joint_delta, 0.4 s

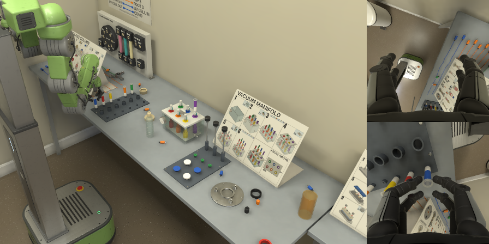R joints -47 -9 21 98 143 123 21, 328 108 79, 6 20 -98, -96 26 0, 20, tips 19 -18 146, 18 18 147, -18 17 146, -18 -18 146. L joints 85 10 77 28 113 156 -133, 121 687 284, 0 -1 -100, 95 32 0, 126, tips 18 74 147, 18 -74 147, -18 -74 147, -18 74 147. Torso joints 791. Base. Camera -418 -1652 1204, 51 64 -58, 78 -62 0

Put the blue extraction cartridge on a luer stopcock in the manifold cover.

R500500500500500500500488t500505500i500493500m500494500r500505500 B500500500
